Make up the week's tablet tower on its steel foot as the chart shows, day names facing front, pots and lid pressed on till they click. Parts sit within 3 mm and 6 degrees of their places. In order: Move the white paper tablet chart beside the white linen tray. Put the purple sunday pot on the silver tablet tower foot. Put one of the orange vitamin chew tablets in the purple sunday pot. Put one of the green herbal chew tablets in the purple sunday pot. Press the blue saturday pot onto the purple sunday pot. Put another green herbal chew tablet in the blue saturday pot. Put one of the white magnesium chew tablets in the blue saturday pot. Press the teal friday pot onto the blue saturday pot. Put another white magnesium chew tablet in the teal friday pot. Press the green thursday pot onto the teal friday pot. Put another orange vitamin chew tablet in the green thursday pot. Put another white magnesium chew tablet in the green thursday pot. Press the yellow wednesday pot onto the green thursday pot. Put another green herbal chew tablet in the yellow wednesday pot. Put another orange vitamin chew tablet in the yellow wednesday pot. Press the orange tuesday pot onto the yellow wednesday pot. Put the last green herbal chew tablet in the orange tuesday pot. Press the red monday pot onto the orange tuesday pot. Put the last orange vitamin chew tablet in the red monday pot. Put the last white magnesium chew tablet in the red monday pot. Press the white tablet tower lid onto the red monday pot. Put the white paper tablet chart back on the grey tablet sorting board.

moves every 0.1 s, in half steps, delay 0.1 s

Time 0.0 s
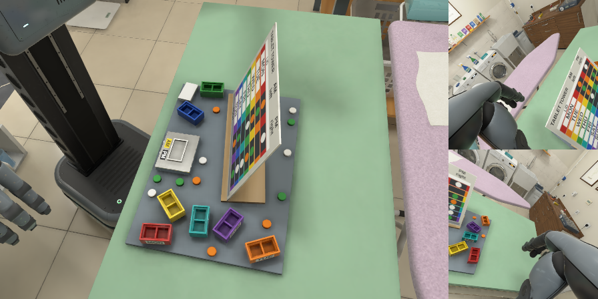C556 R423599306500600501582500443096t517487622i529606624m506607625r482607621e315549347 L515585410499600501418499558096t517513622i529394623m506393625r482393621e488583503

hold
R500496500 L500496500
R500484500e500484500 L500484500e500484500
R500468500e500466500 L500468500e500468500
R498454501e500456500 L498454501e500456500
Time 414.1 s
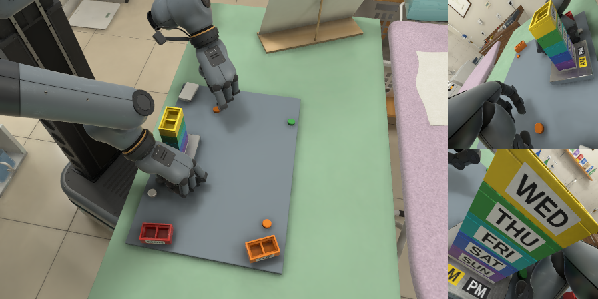C556 R467666343498600491596500471015t517524608i526568609m506544575r487540567e398549321 L488656394508600505453500588015t517476607i526432609m506456575r487459567e468616504

Rt500501500
hold
hold
R499492498504500500500t500500501
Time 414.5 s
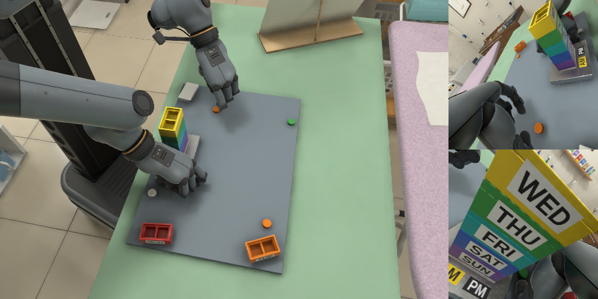C556 R467667343498600491596499471014t517525607i526568608m506544575r487540567e398550321 L488656394508600505453500588015t517476607i526432609m506456575r487459567e468616504

R499474498511500498500i500501502
R499452498512500497500
R497438499511500498500i500499500
R500444500i500500499
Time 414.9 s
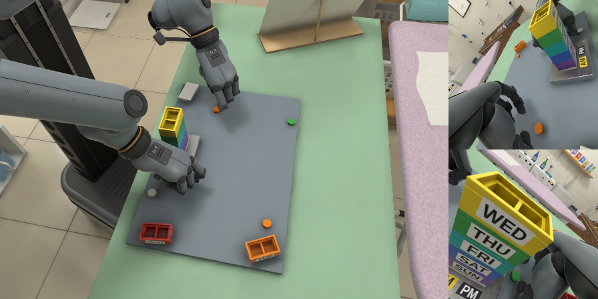C556 R467660342499600498596500471015t517525608i526569610m506544575r487540567e394546320 L489656394508600505453500588015t517476607i526432609m506456575r487459567e468616504

R501462502i500500499e491466505
R501482502e501480506
hold
hold
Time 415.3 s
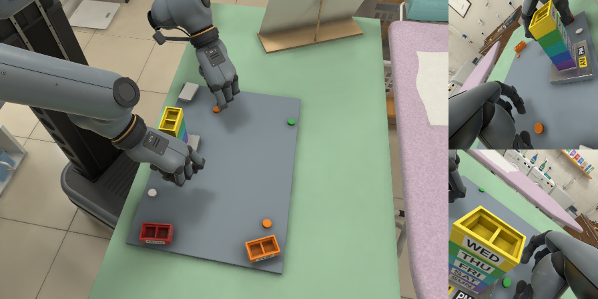C556 R467653343499600499596501471015t517525608i526568609m506544575r487540567e392538321 L488656394508600505453500588015t517476607i526432609m506456575r487459567e468616504

hold
R500516500497500499500
R500534500494500501500
R500550500490500503500
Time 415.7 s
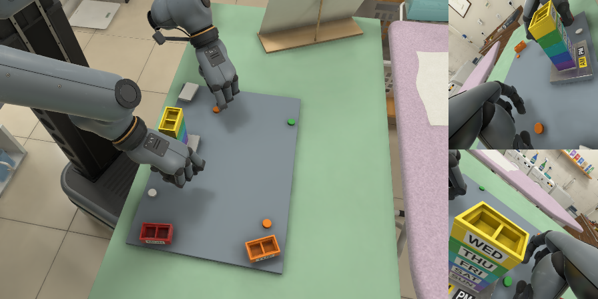C556 R467655343499600498596500471015t517525608i526568609m506544575r487540567e392539321 L488656394508600505453500588015t517476607i526432609m506456575r487459567e468616504

R500554500489500502500
R498544501493500500500
R498530501496500500500
R500518500
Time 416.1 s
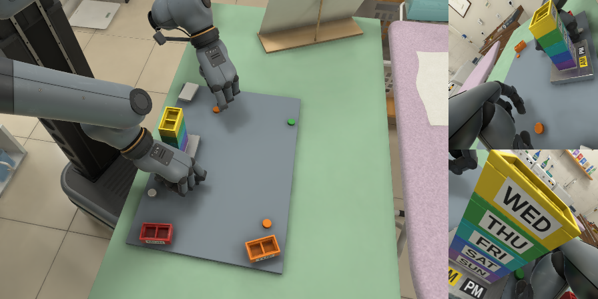C556 R467665342498600492596500471015t517525608i526568609m506544575r487540567e397548321 L489656394508600505453500588015t517476607i526432609m506456575r487459567e468616504

R500512500
R498508501
R498508501i500500501
hold
hold
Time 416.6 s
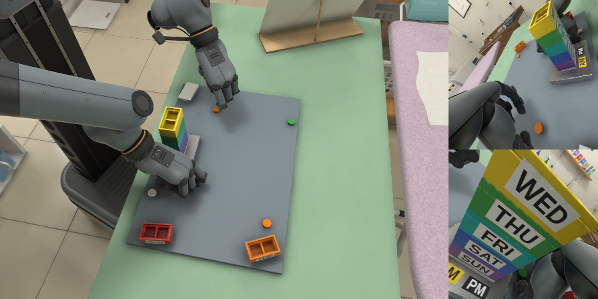C556 R467667342498600491596499471014t517525607i526568608m506544575r487540567e398550321 L488656394508600505453500588015t517476607i526432609m506456575r487459567e468616504

R497492499504500500500
R497476499511500498500
R501452497512500497500
R499438498511500498500
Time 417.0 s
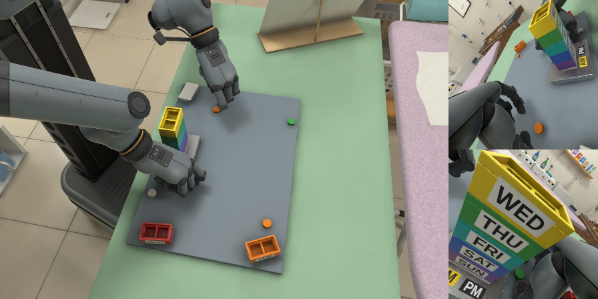C556 R467663342499600496596500471015t517525608i526568609m506544575r487540567e396548320 L489656394508600505453500588015t517476607i526432609m506456575r487459567e468616504

R500444500
R501462502
R501482502
R500496500
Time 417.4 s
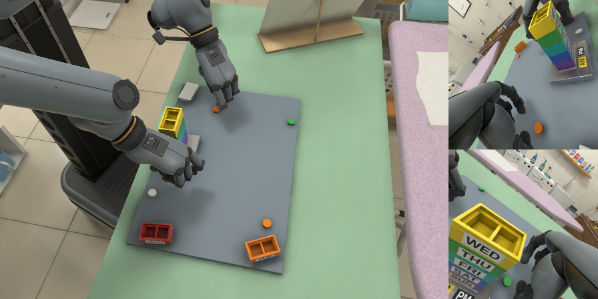C556 R467653343500600500596500471015t517525608i526568609m506544575r487540567e391539320 L488656394508600505453500588015t517476607i526432609m506456575r487459567e468616504

hold
hold
R500516500496498500500
R500534500492500502500e525522504
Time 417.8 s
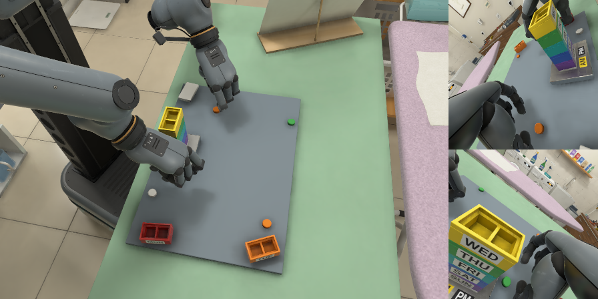C556 R467653342499600499596501471015t517525608i526568609m506544575r487540567e391539321 L488656394508600505453500588015t517476607i526432609m506456575r487459567e468616504

R500550500490500503500
R501554502491500501500
R499544503493500500500
R498528501496500500500
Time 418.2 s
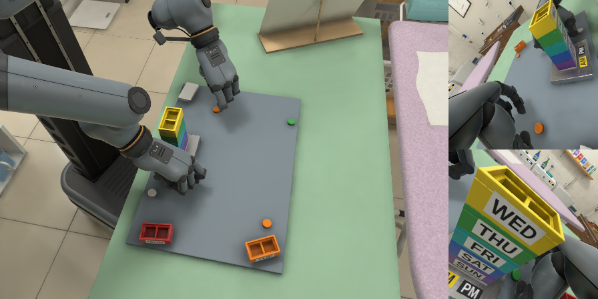C556 R467664342498600493596500471015t517525608i526568609m506544575r487540567e396546321 L489656394508600505453500588015t517476607i526432609m506456575r487459567e468616504

R500518500
R500512500498500501500
R498508501
R498508501
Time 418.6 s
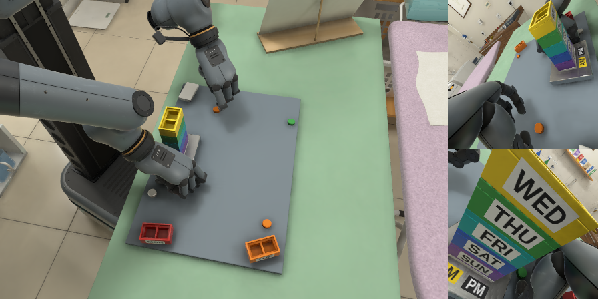C556 R467666342497600491596500471014t517525607i526567608m506544575r487540567e398549321 L488656394508600505453500588015t517476607i526432609m506456575r487459567e468616504

R498508501500500500500
Ri500501501
hold
R498506501i500502501
R497492499506500499500t501499501
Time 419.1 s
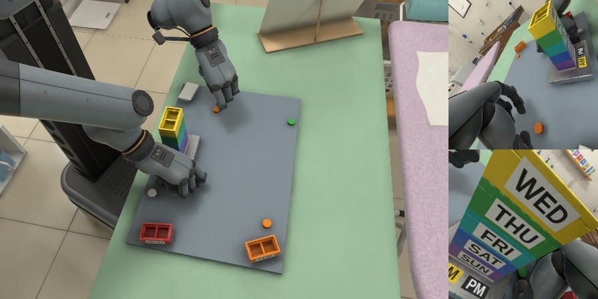C556 R467666342498600491596499471014t517525607i526567608m506544575r487540567e398549321 L488656394508600505453500588015t517476607i526432609m506456575r487459567e468616504

R497476499511500498500
R499452498512500497500
R499436498511500498500i500499500
R500444500506500499500
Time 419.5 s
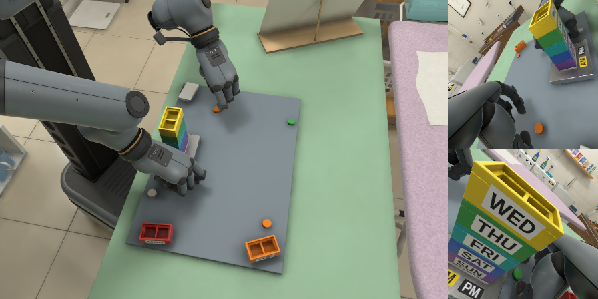C556 R467661342499600497596500471016t518524608i526569609m506544575r487540567e394545320 L489656394508600505453500588015t517476607i526432609m506456575r487459567e468616504

R501464502t499501500
R500484500
hold
R500500500
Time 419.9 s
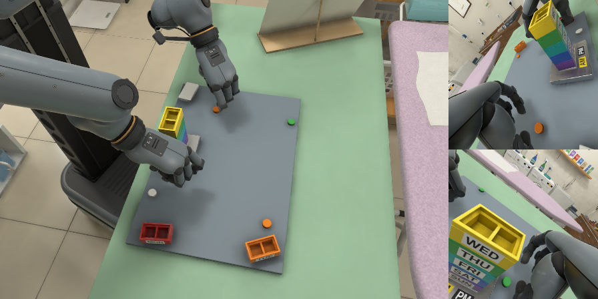C556 R467653342500600500596500471015t517525608i526568609m506544575r487540567e391539320 L488656394508600505453500588015t517476607i526432609m506456575r487459567e468616504

hold
R500502500
R500516500497500502500
R499534503492500502500e525520504
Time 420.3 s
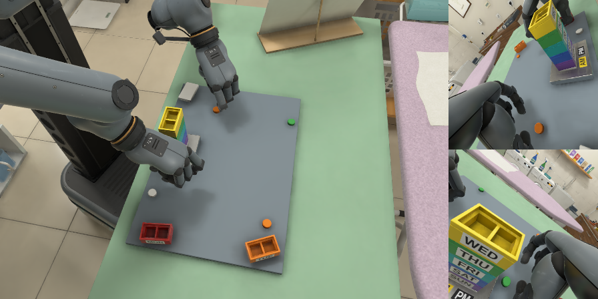C556 R467653342499600499596500471014t517525608i526568609m506544575r487540567e391539320 L488656394508600505453500588015t517476607i526432609m506456575r487459567e468616504

R499548503490500503500
R501554502490500503500
R501544502491500501500
R501528502
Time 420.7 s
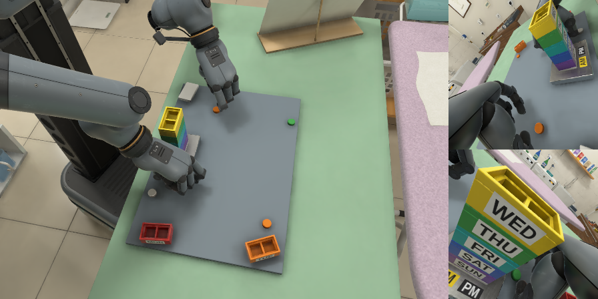C556 R467664343497600493596501471014t517525608i526568609m506544575r487540567e397545321 L489656394508600505453500588015t517476607i526432609m506456575r487459567e468616504

R500518500497500499500
R498514501
hold
hold
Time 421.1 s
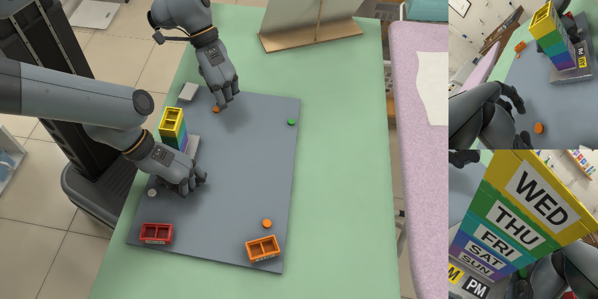C556 R467666343498600491596500471014t517525607i526568608m506544575r487540567e399549321 L488656394508600505453500588015t517476607i526432609m506456575r487459567e468616504

Rt501499500
hold
R498506501501500502500i500501501
R497492499505500501500
R497474499511500498500
R501450497511500496500
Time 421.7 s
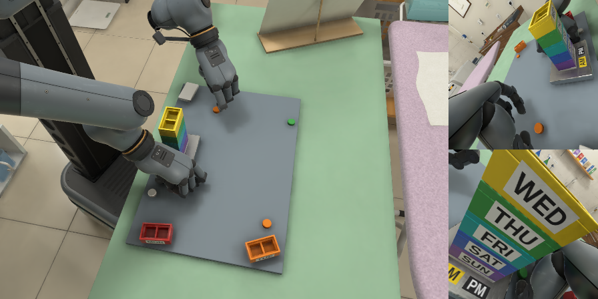C556 R467666343497600493596501471015t517524607i526568609m506544575r487540567e398548321 L488656394508600505453500588015t517476607i526432609m506456575r487459567e468616504

R499438498510500497500
R500446500506500499500
R501464502
R500482500
